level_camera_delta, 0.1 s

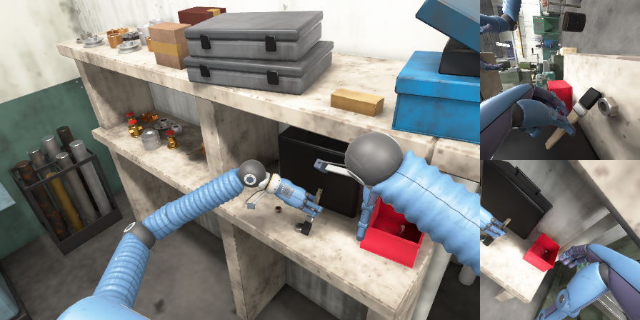R 242 520 514, 0 100 0, 71 0 70, 116, tips 15 -27 139, 23 111 142, 6 111 142, -11 111 137. L 159 738 796, 64 70 33, -58 15 80, 15, tips 15 -27 144, 24 -58 142, 6 -55 142, -9 -36 57. Camera 816, -6 55 83, 99 10 0

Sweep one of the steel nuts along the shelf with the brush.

R500500500500500500500 L497500504500500500485t500479498i497511496m500510495r500500500
